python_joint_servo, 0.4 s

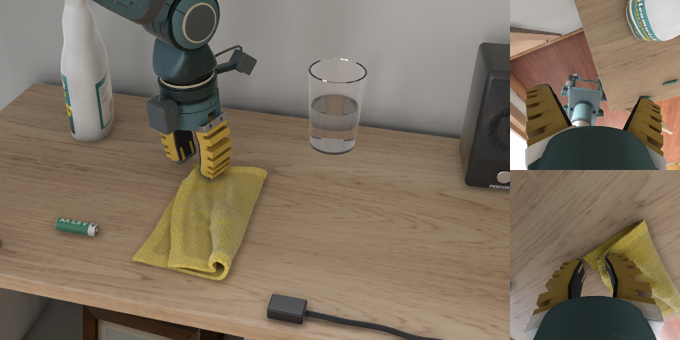R joints 12 62 -7 62 -16 48 -9, 694 -336 828, 9 1 -100, 5 -100 0, 32. L joints -27 43 -2 93 -20 55 38, 547 -26 1000, 0 0 -100, 0 -100 0, 87. Torso joints 98. Camera 198 -884 1292, 62 56 -55, 67 -74 1
right.servo_j([0.213, 1.078, -0.121, 1.075, -0.273, 0.829, -0.154])
right.gripper.move(0.032)
left.servo_j([-0.469, 0.754, -0.043, 1.617, -0.354, 0.954, 0.669])
left.gripper.move(0.087)
torso.move(0.098)

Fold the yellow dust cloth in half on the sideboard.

right.servo_j([0.176, 1.016, -0.120, 1.117, -0.276, 0.860, -0.147])
right.gripper.move(0.035)
